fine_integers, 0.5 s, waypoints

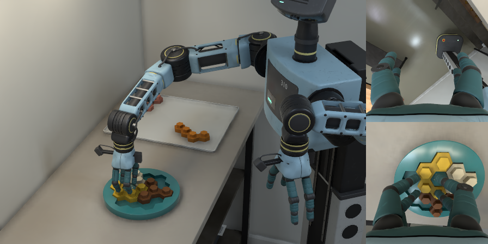R 560 -111 60, 2 0 -100, -49 -87 -1, 27, tips 18 -21 131, 19 22 131, -19 24 131, -19 -23 131. L 280 403 318, 0 0 -100, 0 -100 0, 112, tips 19 66 131, 19 -66 131, -19 -66 131, -19 66 131. Base. Camera 819 1384 1174, -24 -82 -51, -96 29 -1
55955,-11098,6011,-30364,7935,-257,2682,1833,-2131,13085,1857,2170,13065,-1857,2387,13080,-1857,-2270,13104,27974,40288,31817,31390,4,-40,11170,1856,6610,13104,1857,-6615,13100,-1857,-6614,13101,-1857,6613,13101,0,0,0

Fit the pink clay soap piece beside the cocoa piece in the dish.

48770,-28656,8475,-31047,4475,-51,2934,1833,-2230,13085,1857,2270,13065,-1857,2289,13080,-1857,-2255,13092,27943,40174,31866,31405,4,-19,11170,1856,6610,13104,1857,-6615,13100,-1857,-6615,13101,-1857,6613,13101,11,11,4
